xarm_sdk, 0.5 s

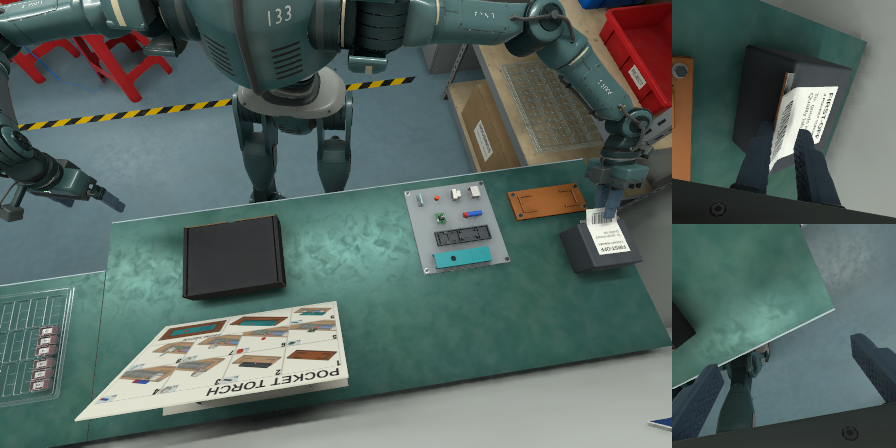R 380 -364 175, 1 0 -100, 1 -100 0, 109. L 231 819 96, 69 17 -70, 68 17 71, 19. Base. Camera 608 214 819, -35 -5 -94, -12 99 -1
right.set_servo_cartesian([379.9, -363.6, 175.1, -179.9, -0.7, 0.4])
right.set_gripper_position(845)
left.set_servo_cartesian([230.7, 819.2, 96.0, 134.8, -0.1, 103.8])
left.set_gripper_position(151)
base.move(0.0, 0.0, 0.0)

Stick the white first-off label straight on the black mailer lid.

right.set_servo_cartesian([380.4, -363.2, 175.1, -180.0, -0.6, 0.4])
left.set_servo_cartesian([233.6, 819.3, 94.9, 134.6, -0.1, 103.7])
left.set_gripper_position(0)
base.move(0.1, 0.1, 0.0)
